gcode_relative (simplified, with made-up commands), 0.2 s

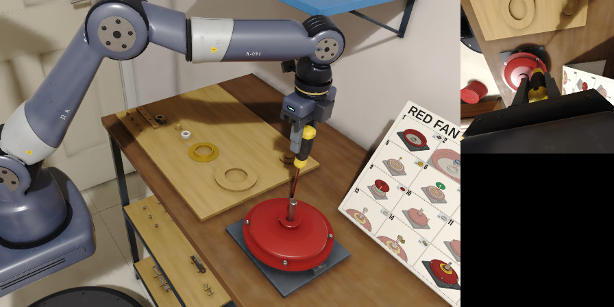R 572 -278 216, 0 1 -100, 99 15 0, 31. Base. Camera 52 -738 715, 46 63 -62, 82 -57 3

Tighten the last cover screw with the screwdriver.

G91 G1 X-0.3 Y0.4 Z-1.0 A-0.5 B0.0 C24.6 S21.8
